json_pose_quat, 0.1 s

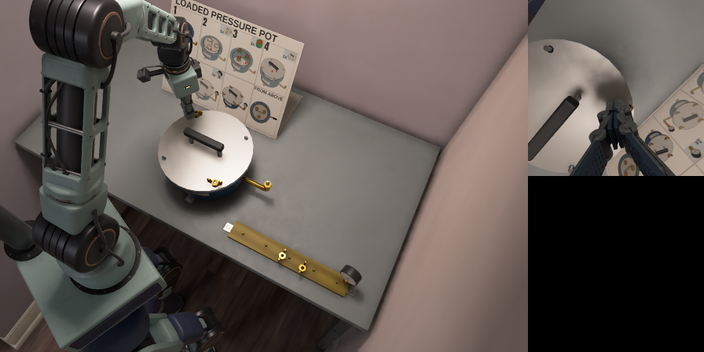R 393 256 162, 0 1 -100, 18 98 1, 0. Camera 124 -408 1072, 30 37 -88, 78 -62 0
{"arm": {"position": [0.393, 0.256, 0.162], "rotation": [0.001, -0.089, -0.996, -0.004], "gripper": 0.000}}

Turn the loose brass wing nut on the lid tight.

{"arm": {"position": [0.404, 0.284, 0.161], "rotation": [0.003, -0.089, -0.996, -0.002]}}
